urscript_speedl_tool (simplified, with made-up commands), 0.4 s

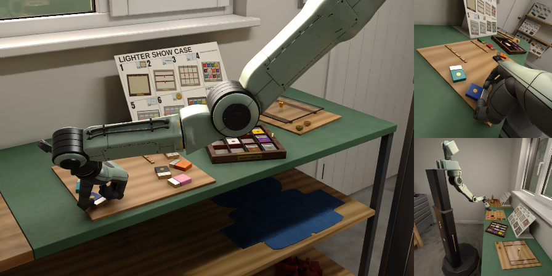R -267 614 1007, -21 96 16, 60 0 80, 18, tips 23 30 129, 23 81 130, 8 53 82, -14 48 73. Base. Camera 629, 0 40 92, 100 -1 0

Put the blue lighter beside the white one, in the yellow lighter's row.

speedl(in_tool([0.013, 0.005, -0.048, 0.00, 0.00, -0.01]), a=5)
rq_move(248)
set_thumb([0.000, 0.000, 0.000])
set_index([0.000, 0.000, 0.000])
set_middle([0.000, 0.000, -0.007])
set_ring([0.000, 0.003, -0.008])
set_base([0.000, 0.000, 0.000])
